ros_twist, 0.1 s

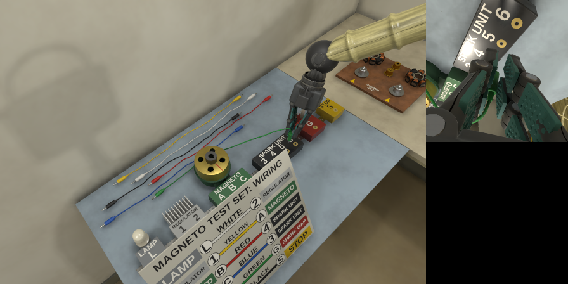R 619 -445 908, -6 39 -92, -99 -17 -1, 11. Camera 371 102 1626, 45 -38 -81, -71 -70 -7

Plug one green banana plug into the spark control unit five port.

twist: {linear: {x: 0.000, y: -0.001, z: -0.078}, angular: {x: 0.00, y: 0.00, z: 0.00}}
gripper: {position: 0.000}
